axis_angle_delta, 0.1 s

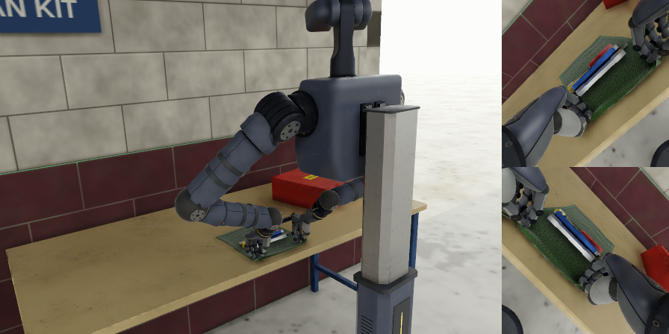R 323 -95 15, 6 1 -100, 98 18 6, 0, tips 16 51 118, 21 57 125, 4 56 124, -12 53 121, -28 56 110. L 334 90 15, 6 -2 -100, -97 22 -7, 0, tips 17 -51 120, 21 -57 125, 4 -55 124, -13 -52 121, -28 -54 109. Base. Camera -714 912 697, 77 -58 -25, -61 -79 -4

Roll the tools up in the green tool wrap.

right position: -0.2 -0.1 -0.4; rotation: -0.41 0.91 -0.05 0.6; thumb: 0.2 1.3 -0.7; index: -0.1 -1.5 -0.6; middle: 0.1 -0.6 -0.2; ring: 0.0 0.0 0.0; little: 0.0 0.0 0.0
left position: -0.2 0.2 -0.5; rotation: 0.51 0.86 0.05 0.7; thumb: 0.1 -1.6 -0.8; index: -0.1 1.7 -0.7; middle: 0.0 0.6 -0.2; ring: 0.0 0.1 0.0; little: 0.0 0.1 0.0
